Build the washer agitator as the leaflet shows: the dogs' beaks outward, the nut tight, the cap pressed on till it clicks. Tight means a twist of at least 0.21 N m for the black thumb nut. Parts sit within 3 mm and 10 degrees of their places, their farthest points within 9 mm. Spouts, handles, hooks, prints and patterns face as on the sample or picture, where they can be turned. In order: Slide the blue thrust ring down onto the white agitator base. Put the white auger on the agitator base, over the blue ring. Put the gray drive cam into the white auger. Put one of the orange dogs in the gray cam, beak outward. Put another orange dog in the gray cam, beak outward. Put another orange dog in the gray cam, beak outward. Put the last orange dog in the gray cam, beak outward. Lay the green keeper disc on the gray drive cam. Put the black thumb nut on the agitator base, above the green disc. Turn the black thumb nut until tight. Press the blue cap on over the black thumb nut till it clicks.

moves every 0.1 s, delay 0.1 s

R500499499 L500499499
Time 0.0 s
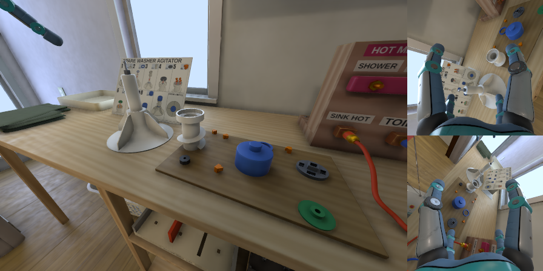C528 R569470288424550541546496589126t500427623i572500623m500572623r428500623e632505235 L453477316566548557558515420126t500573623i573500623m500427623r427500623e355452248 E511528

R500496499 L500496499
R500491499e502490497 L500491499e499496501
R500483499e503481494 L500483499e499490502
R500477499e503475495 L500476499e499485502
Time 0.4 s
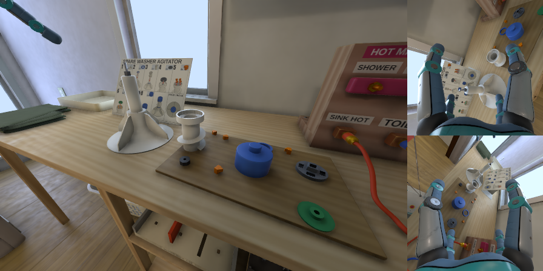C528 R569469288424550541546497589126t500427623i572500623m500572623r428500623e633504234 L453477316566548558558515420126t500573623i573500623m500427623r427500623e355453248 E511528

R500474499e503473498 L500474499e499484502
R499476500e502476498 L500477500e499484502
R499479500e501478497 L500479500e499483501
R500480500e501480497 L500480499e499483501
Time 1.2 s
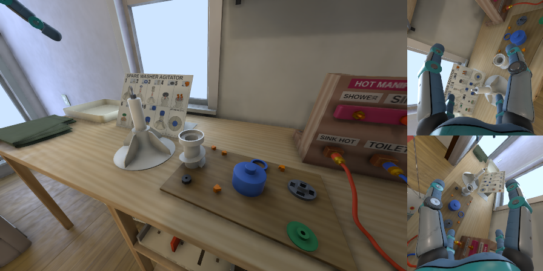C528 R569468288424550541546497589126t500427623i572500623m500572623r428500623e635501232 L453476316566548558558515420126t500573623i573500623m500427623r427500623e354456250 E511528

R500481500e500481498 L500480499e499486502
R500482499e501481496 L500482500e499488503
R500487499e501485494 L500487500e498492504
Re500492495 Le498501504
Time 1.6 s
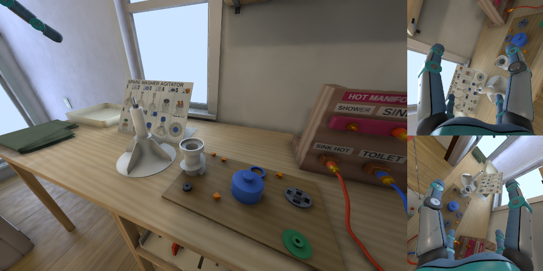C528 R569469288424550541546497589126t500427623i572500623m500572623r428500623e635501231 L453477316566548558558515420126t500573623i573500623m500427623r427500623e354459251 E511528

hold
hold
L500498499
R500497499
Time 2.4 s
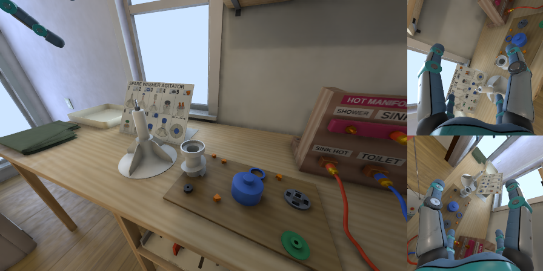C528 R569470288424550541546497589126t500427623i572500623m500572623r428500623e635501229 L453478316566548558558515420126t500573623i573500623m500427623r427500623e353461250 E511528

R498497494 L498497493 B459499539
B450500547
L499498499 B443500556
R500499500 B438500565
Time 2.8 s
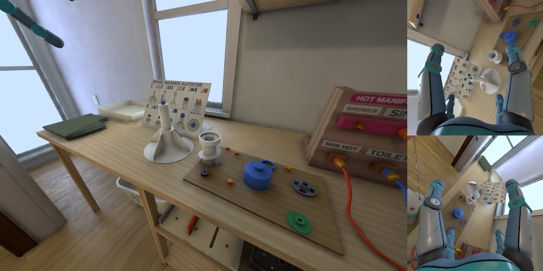C528 R569470288424550541546497589126t500427623i572500623m500572623r428500623e635502230 L452478316566548558558515420126t500573623i573500623m500427623r427500623e353461252 E511528

B436500571
B435500575
R500499500 L500499499 B437500578
B441500578
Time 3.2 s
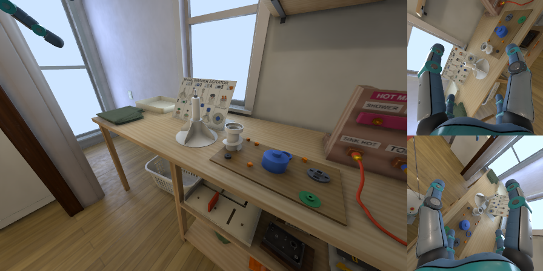C528 R569470289424550541546497589126t500427623i572500623m500572623r428500623e635502231 L452478316566548558558515420126t500573623i573500623m500427623r427500623e353462252 E511528

B449501573
B457501566
B467500556
B479500544
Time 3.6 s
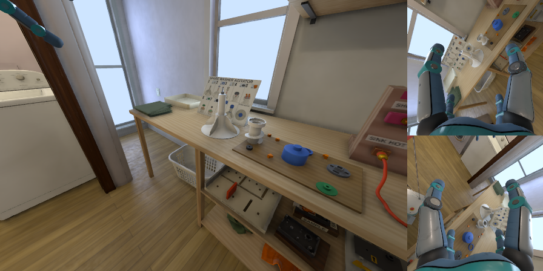C528 R569470288424550541546496589126t500427623i572500623m500572623r428500623e635502231 L452478316566548558558515420126t500573623i573500623m500427623r427500623e354462252 E511528

L502499502 B492501531
R501500503 L501500504 B505500522
B518500522
B531500528
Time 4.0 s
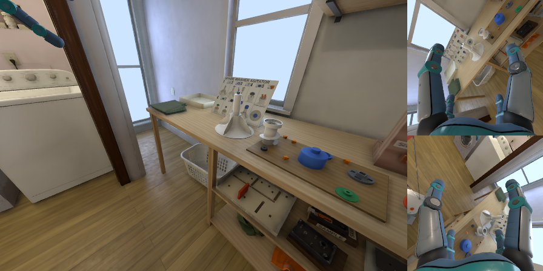C528 R569470288424550541546496589126t500427623i572500623m500572623r428500623e635502231 L452478316566548558558516420126t500573623i573500623m500427623r427500623e353461252 E511528

B542500534
B552500542
B558500553
R500499501 B562501560
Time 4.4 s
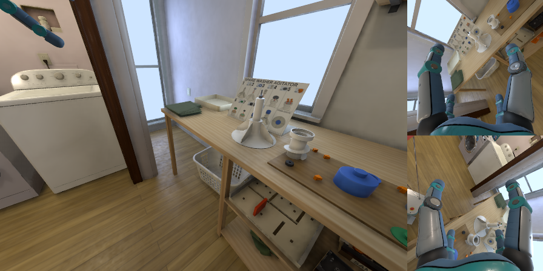C528 R569470288424550541546497589126t500427623i572500623m500572623r428500623e635502231 L452478316566548558559515420126t500573623i573500623m500427623r427500623e353461252 E511528

B564503563
R498499502 B562503560
L499499499 B558504552
B550505539
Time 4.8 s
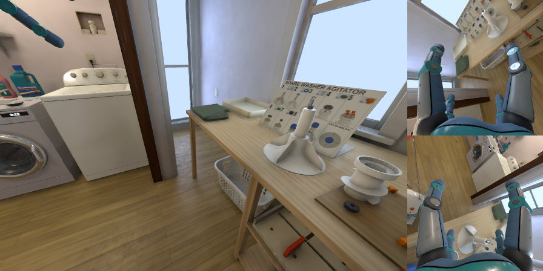C528 R569470289424550541546497589126t500427623i572500623m500572623r428500623e635502231 L452478316566548558558515420126t500573623i573500623m500427623r427500623e353462252 E511528

B540507525
R500498497 B529508508
L501497496 B516509494
R500498495
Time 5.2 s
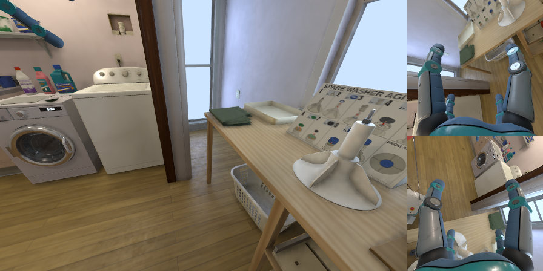C528 R569470289424550541546497589126t500427623i572500623m500572623r428500623e635501229 L453478316566548558558515420126t500573623i573500623m500427623r427500623e353461251 E511528

hold
hold
hold
hold
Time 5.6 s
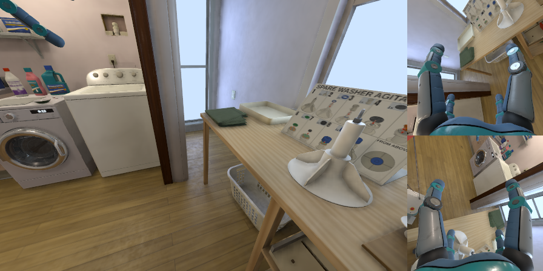C528 R569470288424550541546497589126t500427623i572500623m500572623r428500623e635502230 L453478316566548558558515420126t500573623i573500623m500427623r427500623e354461252 E511528

L500499500
hold
hold
hold
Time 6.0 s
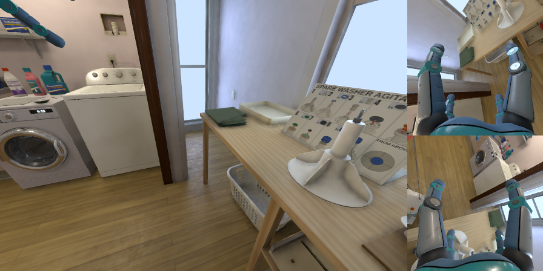C528 R569470288424550541546497589126t500427623i572500623m500572623r428500623e635502231 L453478316566548558558515420126t500573623i573500623m500427623r427500623e354461252 E511528

hold
B500500500 E493500
E473499
E442498
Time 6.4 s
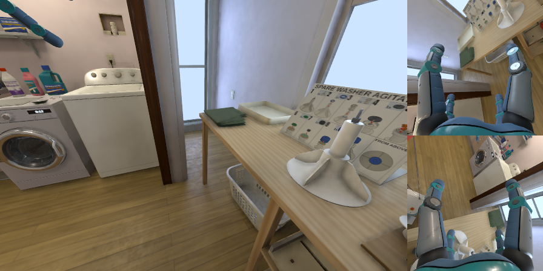C528 R567470290423550539543497590126t500427623i572500623m500572623r428500623e635502235 L450478315564548560561515422126t500573623i573500623m500427623r427500623e353461247 E510528

E408496
E379495
E359494
E351494
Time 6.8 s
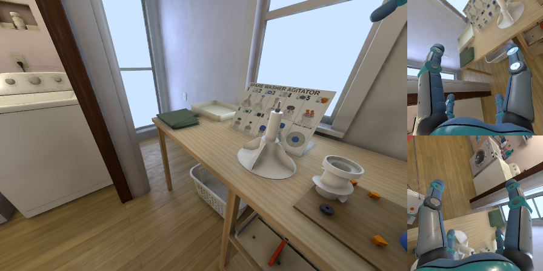C527 R533471314413550501499497600126t500427623i572500623m500572623r428500623e619502294 L417478285532548582589515457126t500573623i573500623m500427623r427500623e360461182 E484527

E355495
E370495
E397496
E432497
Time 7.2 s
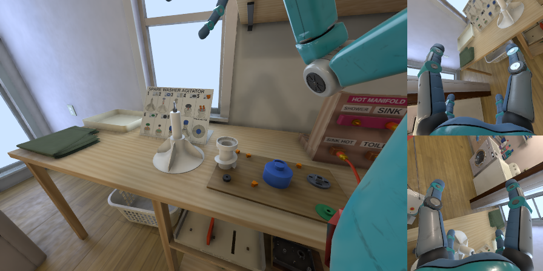C526 R481471319427550453445497583126t500427623i572500623m500572623r428500623e564502348 L400479231482548586598515512126t500573623i573500623m500427623r427500623e408461113 E451526

hold
hold
hold
hold
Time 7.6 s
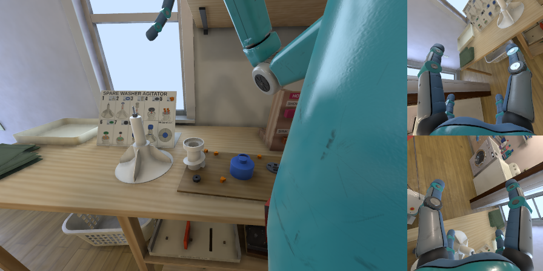C525 R470471316433550445435497576126t500427623i572500623m500572623r428500623e549503355 L400479219471548583596515524126t500573623i573500623m500427623r427500623e423462103 E444526

hold
hold
R501500500t500501500i499500500m500499500r501500500
R504506504499503499500t500509500i491500500m500491500r509500500
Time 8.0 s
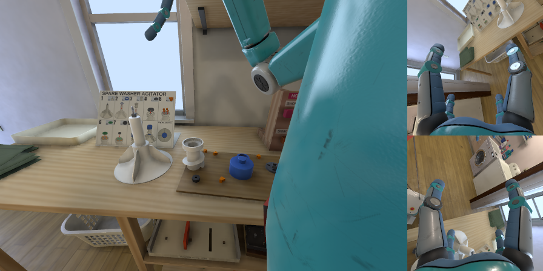C525 R470471316433550445435497576126t500428623i572500623m500572623r428500623e549503355 L400479219471548583596515524126t500573623i573500623m500427623r427500623e423462103 E443526

R508515510498507497500t500512500i488500500m500488500r512500500
R516524518496511496500t500511500i489500500m500489500r511500500
R523531524494515495500t500508499i490500499m500490499r510500499
R528534527493517494500t500506500i496500500m500496500r504500500
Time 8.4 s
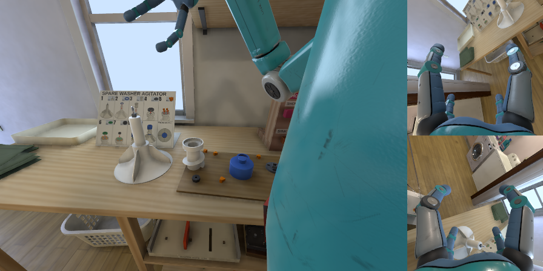C525 R476481323428551452447505585104t500441623i559500624m500559624r441500624e561510351 L400479219471548583596515524126t500573623i573500623m500427623r427500623e423462103 E443526

R531533528493517494500t500504500i496500500m500496500r504500500
R533531528493517495500t500503501i487500500m500487500r513500500
R535530528493517496500t500497500i498500500m500498500r502500500
R538529528492517496500t500501500i495500500m500495500r505500500
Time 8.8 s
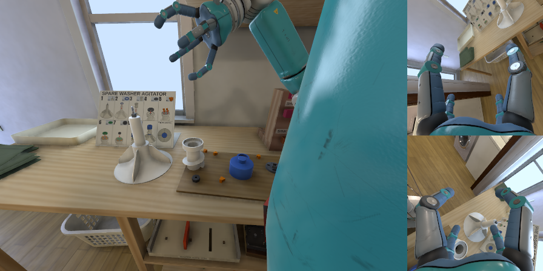C525 R489495336421551466471518594092t500444624i550500624m500550624r450500624e580520339 L400479219471548583596515524126t500573623i573500623m500427623r427500623e423462103 E443526

R539528528492518496500i505500500m500505500r495500500
R539527527492518497500
R540527527492517498500
R541527527492517498500
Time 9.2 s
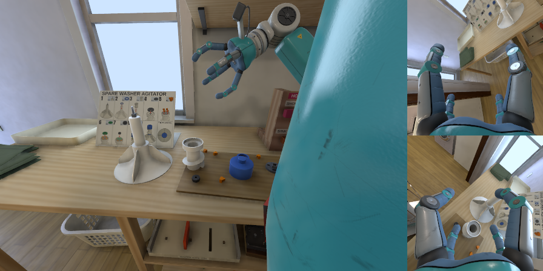C525 R506508349416551481497530595095t500445624i554500624m500554624r446500624e593527323 L400479219471548583596515524126t500573623i573500623m500427623r427500623e423462103 E443526

R541526527492517498500
R541526526491517498500
R541527526491517499500
R541529525491518499500
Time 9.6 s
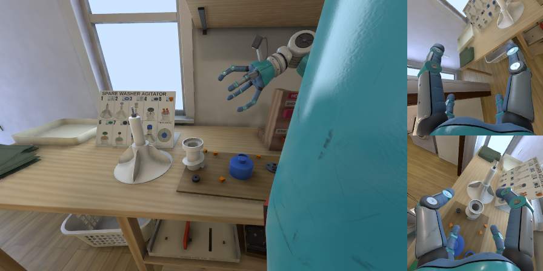C525 R523519361414551496521542588096t500446624i554500624m500554624r446500624e600531309 L400479219471548583596515524126t500573623i573500623m500427623r427500623e423462103 E443526

R539530523492517499500
R537533522492517500500
R535537520491517501500e498510479
R529541516492516501500
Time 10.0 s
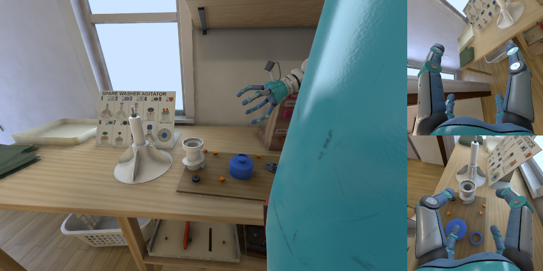C525 R539534371415551511541553574096t500446624i554500624m500554624r446500624e602534300 L400479219471548583596515524126t500573623i573500623m500427623r427500623e423462103 E443526

R522542512492515501500
R513535507494512501500
R505524503496508501500
R501512500498504500500
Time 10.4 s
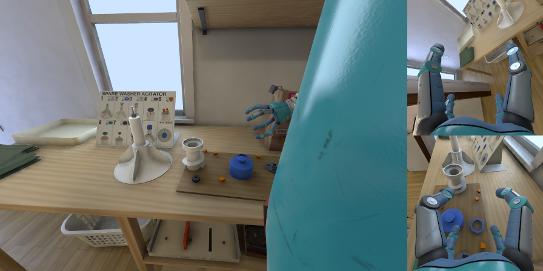C525 R545549375417551521552561560096t500446624i554500624m500554624r446500624e599538293 L400479219471548583596515524126t500573623i573500623m500427623r427500623e423462103 E443526

hold
hold
hold
hold
